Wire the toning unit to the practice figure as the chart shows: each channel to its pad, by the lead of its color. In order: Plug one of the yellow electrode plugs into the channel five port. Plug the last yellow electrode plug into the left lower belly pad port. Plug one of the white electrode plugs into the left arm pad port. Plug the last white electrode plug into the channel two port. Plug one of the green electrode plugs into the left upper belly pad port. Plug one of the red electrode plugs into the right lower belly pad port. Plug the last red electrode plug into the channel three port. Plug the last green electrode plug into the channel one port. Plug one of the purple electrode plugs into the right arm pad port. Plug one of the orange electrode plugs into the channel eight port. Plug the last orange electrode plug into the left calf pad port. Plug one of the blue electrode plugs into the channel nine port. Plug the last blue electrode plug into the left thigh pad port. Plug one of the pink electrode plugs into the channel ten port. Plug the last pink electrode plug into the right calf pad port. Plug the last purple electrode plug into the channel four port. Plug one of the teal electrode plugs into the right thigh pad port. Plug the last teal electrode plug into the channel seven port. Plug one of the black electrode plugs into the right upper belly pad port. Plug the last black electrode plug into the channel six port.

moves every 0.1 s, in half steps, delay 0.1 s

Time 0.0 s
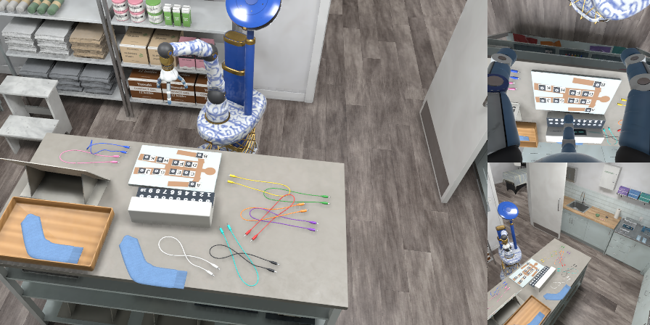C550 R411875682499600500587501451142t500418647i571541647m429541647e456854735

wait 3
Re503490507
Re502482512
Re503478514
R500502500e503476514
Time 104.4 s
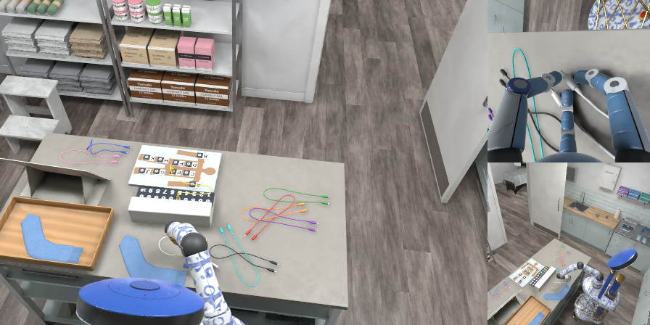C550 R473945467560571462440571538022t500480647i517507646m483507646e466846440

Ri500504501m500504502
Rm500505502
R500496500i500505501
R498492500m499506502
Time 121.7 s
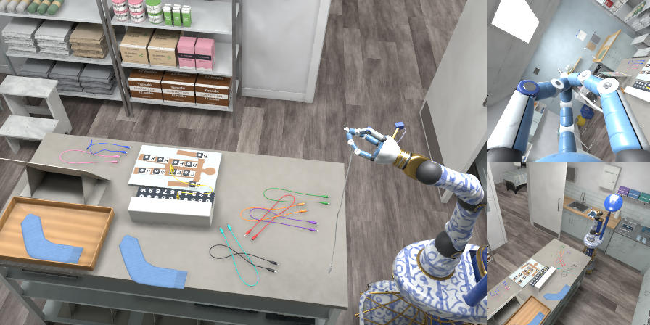C550 R592742490412483544484598508001t500495642i510501644m491501644e705806479

B500442499
B500441500
B500440500
B500439499
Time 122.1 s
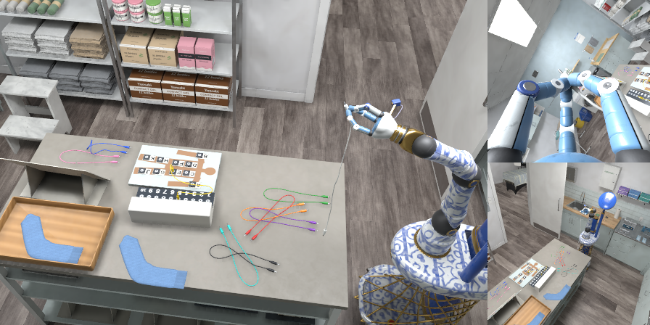C550 R595742517412483545484598508001t500495642i510501644m491501644e708806505

B500438499
B500439499
B500439500
B500439500
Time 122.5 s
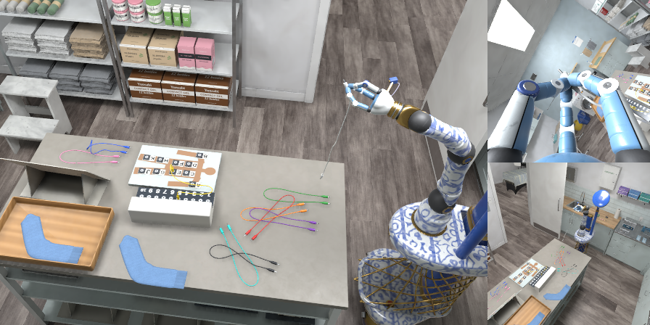C550 R598742545412483545484598508001t500495642i510501644m491501644e711806533

B500440499
B500441499
B500442499
B500444500
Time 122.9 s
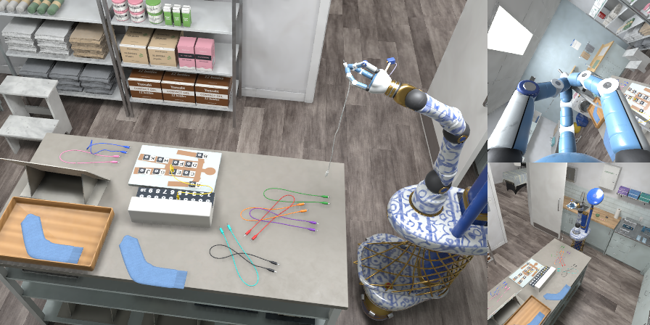C550 R601742571412483545484598508001t500495642i510501644m491501644e715806559

B500446500
B500448499
B500450499
B500454500
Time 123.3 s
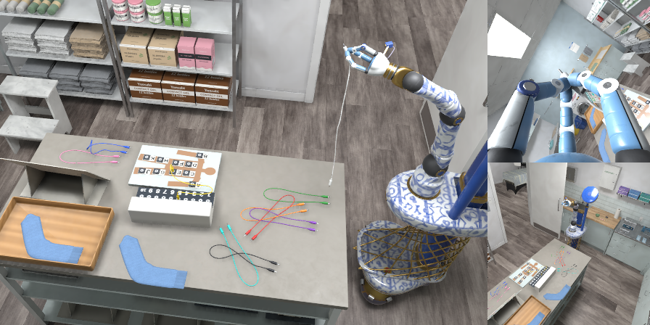C550 R604742595412483545484598508001t500495642i510501644m491501644e717806583

B500456500
B500459499
B500463500
B500466500
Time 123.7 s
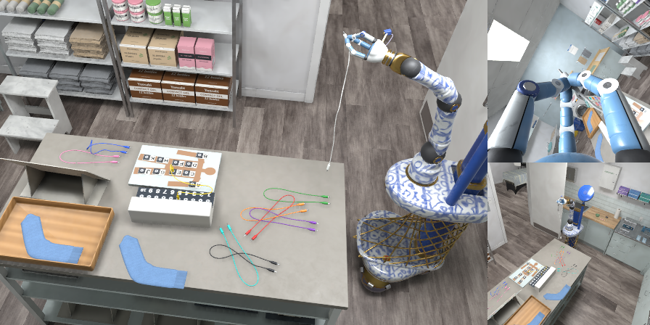C550 R606742613412483545484598508001t500495642i510501644m491501644e719806601

B500469500
B500473500
B500477499
B500482499
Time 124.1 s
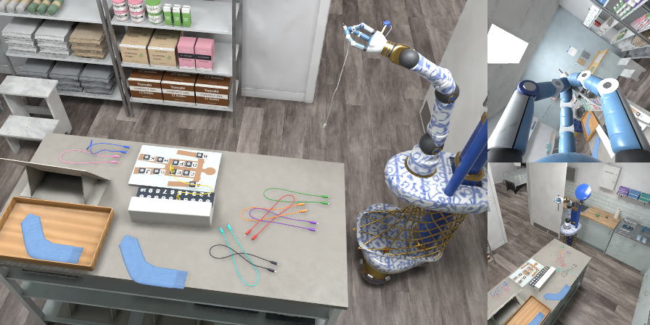C550 R607742626413483545484598508001t500495642i510501644m491501644e721806613

B500486500
B500489500
B500493500
hold
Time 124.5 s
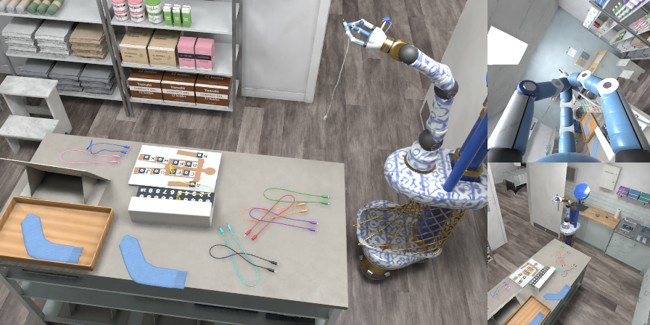C550 R608742631413483545484598508001t500495642i510501644m491501644e722806618

B500497504
B500493510
B500488516
B500484523
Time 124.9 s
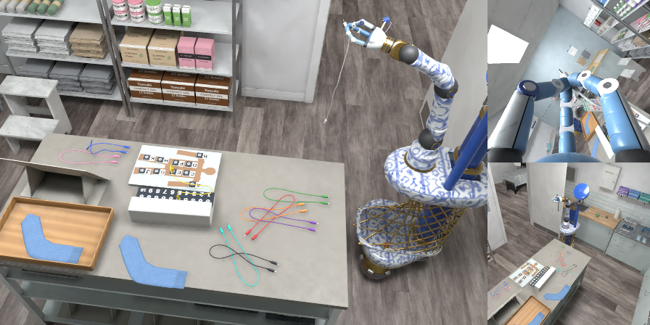C550 R608742629411483543484598508001t500495642i510501644m491501644e722806620

B500480530
B501475535
B501470541
B501466547
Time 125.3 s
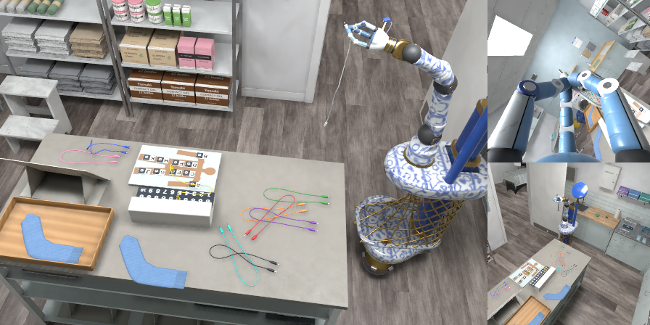C550 R609742625407483533484598506001t500495642i510501644m491501644e723806628

B502462552
B502459557
B503456562
B503452567
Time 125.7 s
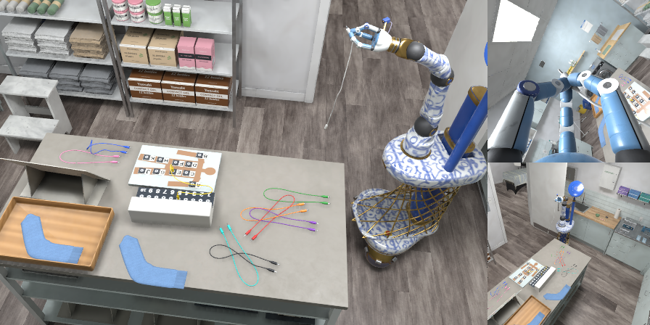C550 R611742618403482516483598503001t500495642i510501644m491501644e722806642

B503449570
B503447573
B504446576
B504444578
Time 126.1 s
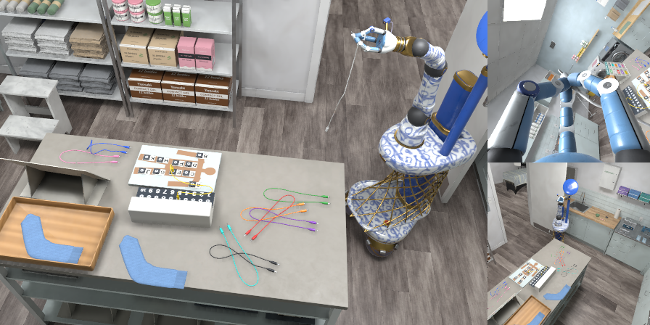C550 R615742611402482494483598499001t500495642i510501644m491501644e718806658

B504442581
B505441582
B505441582
B504441582
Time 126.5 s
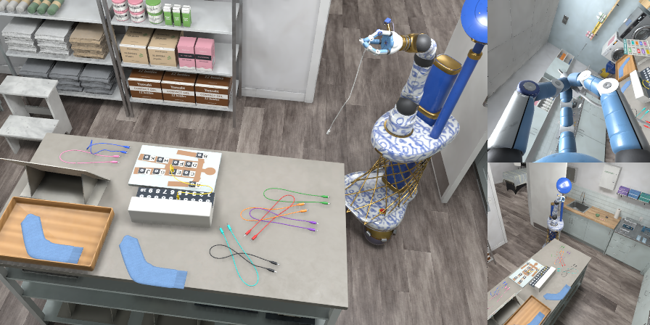C550 R621742603406483469483598494001t500495642i510501644m491501644e709806676

B504441582
B504441581
B504442580
B505444579
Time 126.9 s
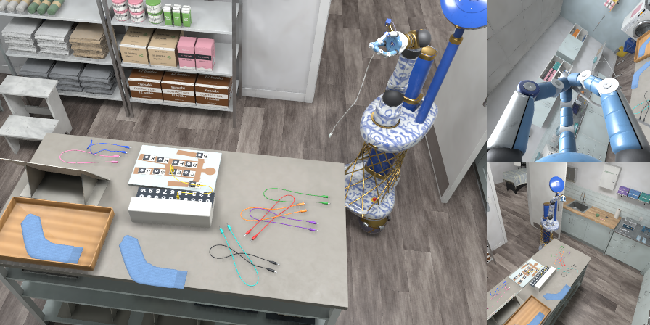C550 R629742598417483447485598490001t500495642i510501644m491501644e696806690

B504446576
B503448573
B503449570
B503452566
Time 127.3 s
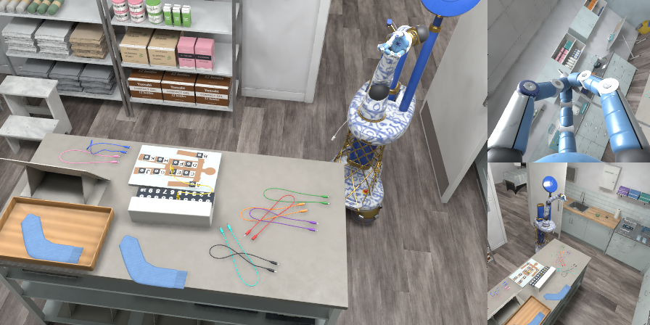C550 R637742595431482429488598487001t500495642i510501644m491501644e682806700

B503456562
B502459557
B502462552
B502466547
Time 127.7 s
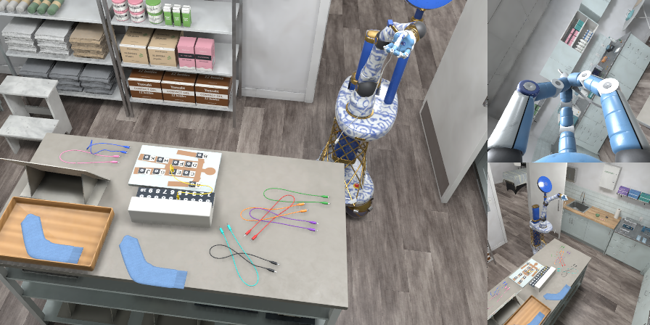C550 R644742594445482418490598485001t500495642i510501644m491501644e669806705

B501470541
B500475535
B500479529
B501483523
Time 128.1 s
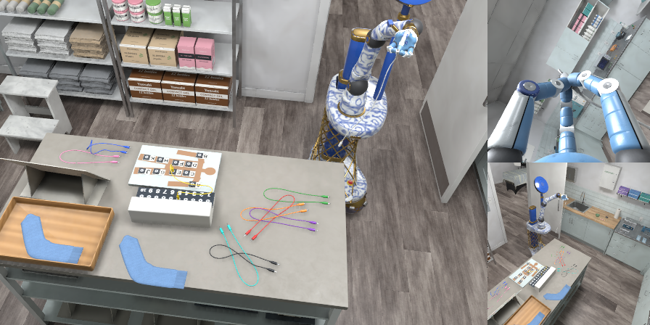C550 R648742594455482413492598484001t500495642i510501644m491501644e661806707

B501488517
B500493510
hold
B500496500
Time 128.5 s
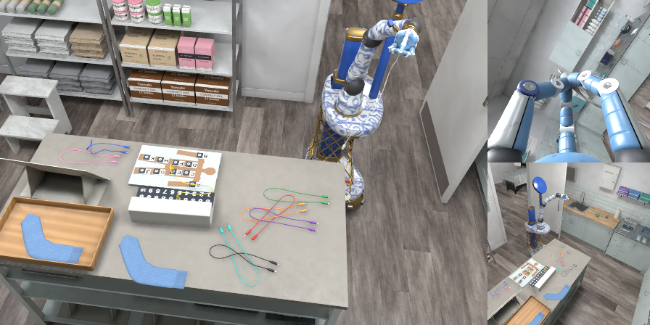C550 R649742593458483411493598484001t500495642i510501644m491501644e658806707

B501490500
B502484500
B502478499
B503472500
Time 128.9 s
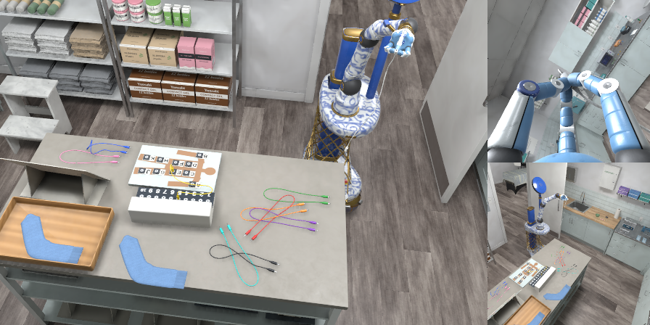C550 R643742593458483411493598484001t500495642i510501644m491501644e651806707

B503466500
B504460500
B504455500
B505451500
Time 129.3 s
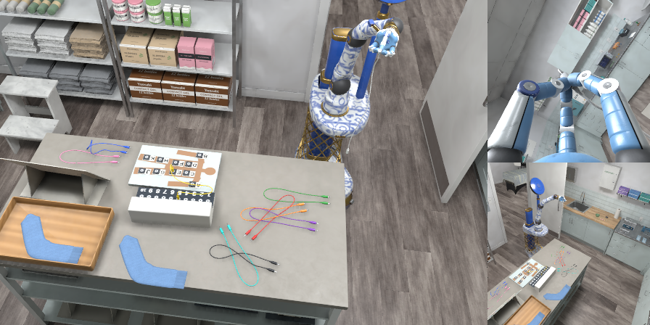C550 R625742593458483411493598484001t500495642i510501644m491501644e633806707

B505447500
B505444500
B506441500
B506439500
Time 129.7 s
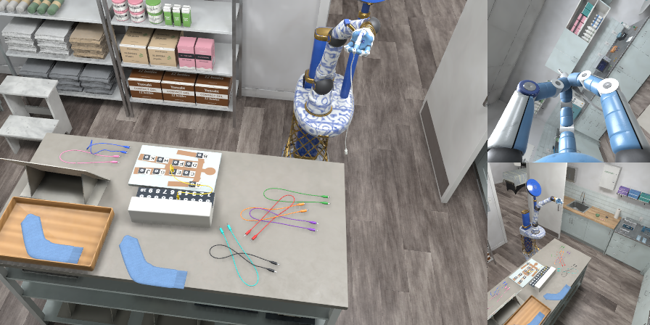C550 R600742593458482411493598484001t500495642i510501644m491501644e609806707

B506438500
B506437500
B506437500
B506438500
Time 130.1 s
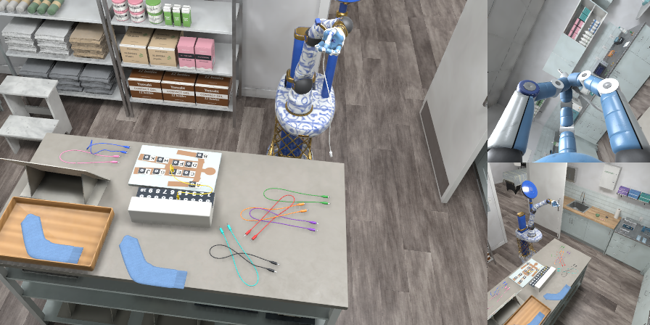C550 R572742593458483411493598484001t500495642i510501644m491501644e580806706

B505440500
B505443500
B505446499
B505449499
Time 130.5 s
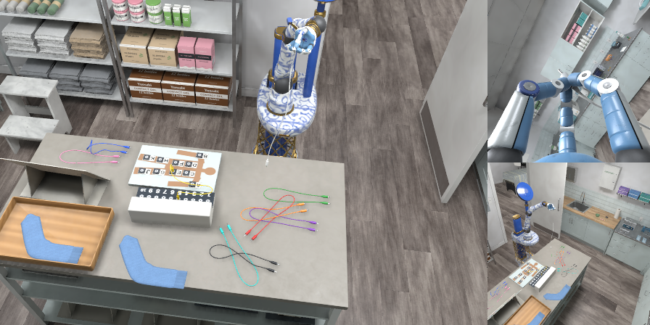C550 R546742592458483411493598484001t500495642i510501644m491501644e555806706

B505453500
B504457500
B504462500
B503468500
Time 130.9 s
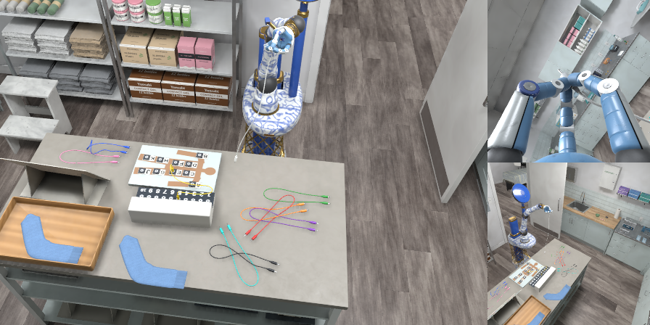C550 R526742592458483411493598484001t500495642i510501644m491501644e535806706

B502475500
B502481500
B502487500
B501493500
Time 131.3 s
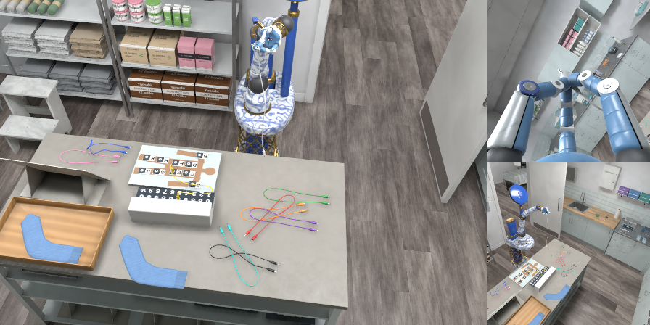C550 R517742592458483411493598484001t500495642i510501644m491501644e526806706

hold
hold
hold
hold
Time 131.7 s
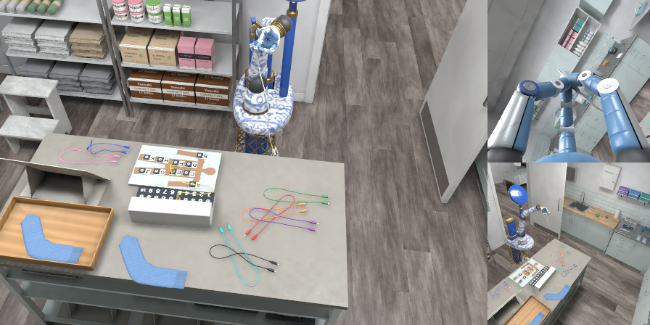C550 R517742592458483411493598484001t500495642i510501644m491501644e525806706

hold
hold
hold
hold
